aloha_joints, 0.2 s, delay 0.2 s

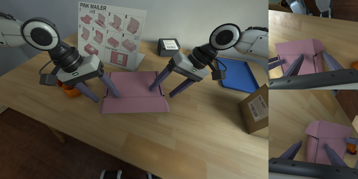R joints 92 52 -92 107 108 -68 49, 442 -120 60, -1 46 -89, -3 89 46, 96. L joints 119 47 -119 117 116 -57 60, 404 111 74, 1 -36 -93, -2 93 -36, 83. Torso joints 208. Base. Head 0 50. Camera 147 0 423, 64 0 -77, 0 -100 0
[2.076, 0.822, -2.070, 2.035, 2.016, -0.994, 1.044, 0.65, 1.611, 0.910, -1.603, 1.869, 1.894, -1.180, 0.864, 0.75, 0.208, 0.000, 0.000, 0.000, 0.001, 0.872]

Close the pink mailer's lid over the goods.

[2.167, 0.641, -2.078, 2.110, 1.986, -1.054, 1.298, 0.62, 1.639, 0.901, -1.597, 1.881, 1.896, -1.210, 0.897, 0.69, 0.208, 0.000, 0.000, 0.000, 0.002, 0.872]
